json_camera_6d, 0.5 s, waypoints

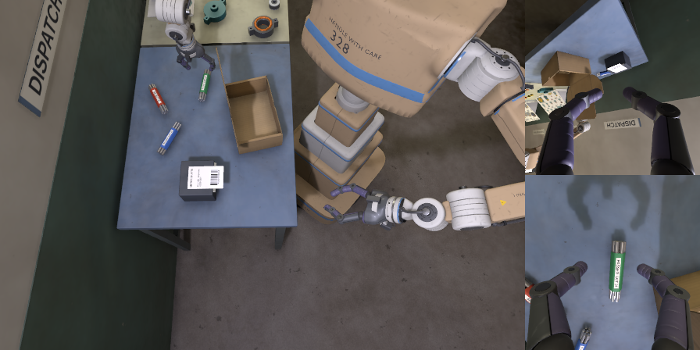R -229 -390 1222, 8 21 97, 99 9 -10, 69, tips 0 -43 146, 0 42 147. L 183 67 879, -77 -8 64, -45 78 -44, 28, tips 0 23 146, 0 -22 146. Base. Camera 1101, -3 -32 -95
{"right": {"position": [-0.229, -0.390, 1.222], "rotation": [0.108, -0.974, 0.202, 0.991, 0.088, -0.104], "gripper": 0.069, "thumb": [0.000, -0.043, 0.146], "index": [0.000, 0.042, 0.147]}, "left": {"position": [0.183, 0.067, 0.879], "rotation": [0.461, 0.624, 0.631, -0.448, 0.778, -0.441], "gripper": 0.028, "thumb": [0.000, 0.023, 0.146], "index": [0.000, -0.022, 0.146]}, "base": [0.000, 0.000, 0.000]}

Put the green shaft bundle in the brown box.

{"right": {"position": [-0.221, -0.363, 1.202], "rotation": [0.126, -0.982, 0.144, 0.991, 0.118, -0.063], "gripper": 0.068, "thumb": [0.000, -0.043, 0.146], "index": [0.000, 0.042, 0.146]}, "left": {"position": [0.186, 0.085, 0.885], "rotation": [0.448, 0.441, 0.778, -0.339, 0.889, -0.308], "gripper": 0.028, "thumb": [0.000, 0.023, 0.146], "index": [0.000, -0.022, 0.146]}, "base": [0.000, 0.000, -0.001]}
